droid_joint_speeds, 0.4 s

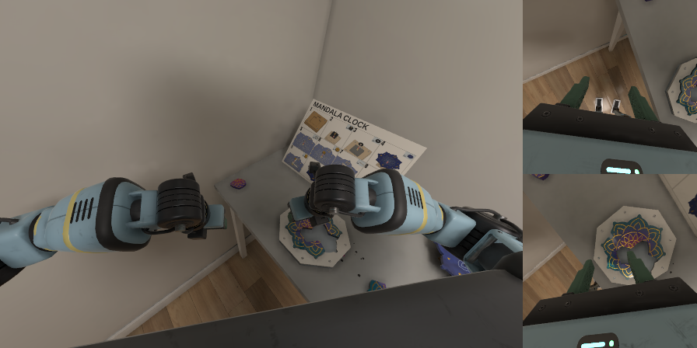R joints 65 42 -59 131 -133 101 66, 409 -170 138, 33 3 -94, 10 -100 1, 60. L joints 86 32 -83 123 -126 93 81, 418 91 133, 32 -4 -95, -10 -99 1, 71. Torso joints 474. Base. Head -9 46. Camera 147 -12 595, 69 -11 -72, -15 -99 0

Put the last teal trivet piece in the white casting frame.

[-0.01, 0.01, 0.00, 0.02, 0.00, 0.00, 0.01, 0.45, 0.00, -0.01, 0.00, 0.01, 0.00, 0.01, 0.01, 0.35, 0.000, -0.005, -0.003, -0.046, 0.00, 0.00]
